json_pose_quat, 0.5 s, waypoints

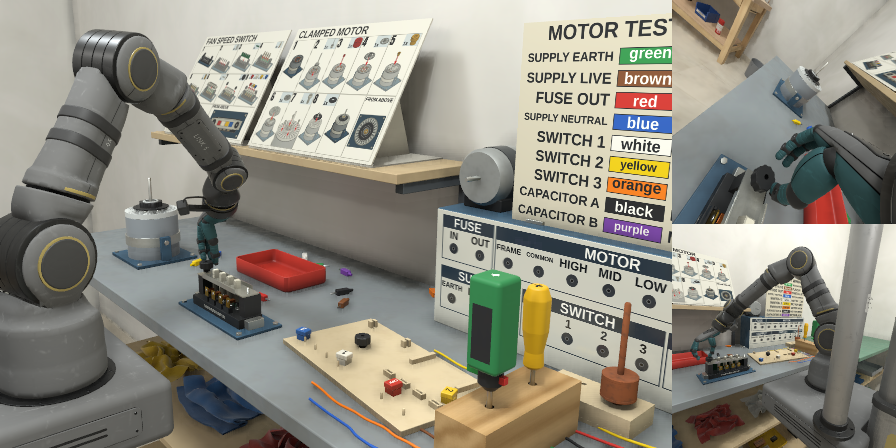R 433 280 89, 0 0 -100, 27 96 0, 26, tips 6 23 103, 20 62 105, 5 62 105. Base. Camera -135 -810 442, 61 76 -23, 78 -63 0
{"arm": {"position": [0.433, 0.280, 0.089], "rotation": [0.000, 0.134, 0.991, 0.001], "gripper": 0.026, "thumb": [0.006, 0.023, 0.103], "index": [0.020, 0.062, 0.105], "middle": [0.005, 0.062, 0.105]}, "base": [0.000, 0.000, 0.000]}

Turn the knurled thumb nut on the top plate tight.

{"arm": {"position": [0.413, 0.299, 0.088], "rotation": [-0.001, 0.134, 0.991, 0.000], "gripper": 0.036, "thumb": [0.015, 0.013, 0.105]}}
